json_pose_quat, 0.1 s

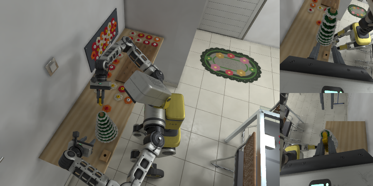R 367 29 384, 0 70 -71, 100 1 0, 12. L 395 239 321, -16 -69 -71, -98 22 0, 40. Base. Camera 130 576 1288, 1 -57 -82, -100 -7 3
{"right": {"position": [0.367, 0.029, 0.384], "rotation": [0.269, -0.650, -0.657, -0.269], "gripper": 0.012}, "left": {"position": [0.395, 0.239, 0.321], "rotation": [0.298, 0.576, -0.722, 0.239], "gripper": 0.040}, "base": [0.000, 0.000, 0.000]}

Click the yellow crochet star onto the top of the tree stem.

{"right": {"position": [0.361, 0.069, 0.391], "rotation": [0.270, -0.651, -0.655, -0.270], "gripper": 0.009}, "left": {"position": [0.396, 0.239, 0.321]}}
